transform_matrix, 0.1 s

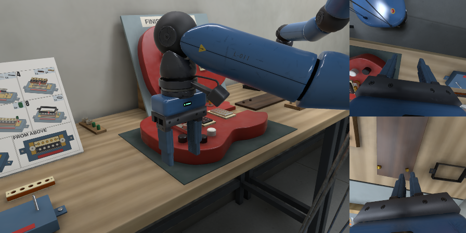R 489 -581 58, 0 0 -100, 97 24 0, 16. L 319 309 100, 0 0 -100, 17 99 0, 55. Base. Camera 13 624 340, 67 -66 -35, -71 -70 -5
right matrix: -0.238 0.971 0.000 0.489 0.971 0.238 0.001 -0.581 0.001 0.001 -1.000 0.058; gripper: 0.016
left matrix: -0.985 0.171 -0.001 0.319 0.171 0.985 0.001 0.309 0.001 0.001 -1.000 0.100; gripper: 0.055
base: 0.000 0.000 0.000

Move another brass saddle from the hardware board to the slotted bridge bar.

right matrix: -0.239 0.971 0.000 0.489 0.971 0.239 0.001 -0.581 0.001 0.001 -1.000 0.042
left matrix: -0.985 0.171 -0.001 0.319 0.171 0.985 0.002 0.309 0.001 0.001 -1.000 0.100
